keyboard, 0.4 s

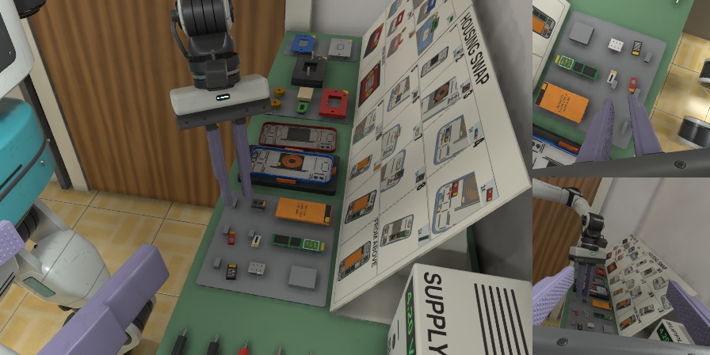R -128 230 179, 43 7 90, 87 -29 -40, 128. L -42 469 483, 13 94 -32, -95 3 -31, 21. Camera 533, 0 67 74, 100 0 0

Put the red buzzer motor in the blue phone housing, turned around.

L> a6 f7 s35 i2 e16 j2
